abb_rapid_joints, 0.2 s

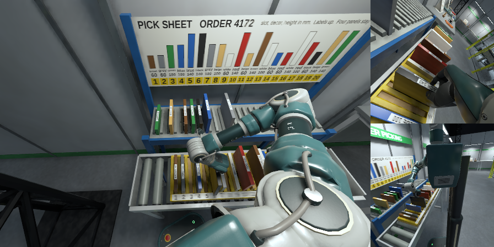R joints 68 59 -115 127 -119 101 14, 268 -275 939, -1 0 -100, -43 -90 1, 4, tips 15 33 124, 16 59 125, 7 45 63, -10 43 56, -22 42 51. Torso joints 864. Base. Head -26 52. Camera 120 -38 1578, 55 -27 -79, -44 -90 0
MoveAbsJ [67.6,58.7,-115.0,126.8,-119.4,100.8,14.4], vmax, fine, tool0;
g_MoveTo 4.0;
Set_thumb [15.3,33.3,123.7];
Set_index [16.3,59.4,125.3];
Set_middle [6.5,45.3,62.7];
Set_ring [-9.7,42.6,55.7];
Set_little [-21.8,41.6,50.6];
Set_torso [864.0];
Set_base [0.0,0.0,0.0];
Set_head [-26.1,52.1];

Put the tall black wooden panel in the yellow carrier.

MoveAbsJ [67.2,57.8,-115.2,124.9,-120.0,100.2,13.0], vmax, fine, tool0;
g_MoveTo 0.0;
Set_thumb [21.0,69.3,105.7];
Set_index [23.3,22.5,103.3];
Set_middle [6.5,44.9,62.9];
Set_ring [-9.8,42.8,55.5];
Set_little [-21.2,40.8,51.3];
Set_head [-25.9,52.0];
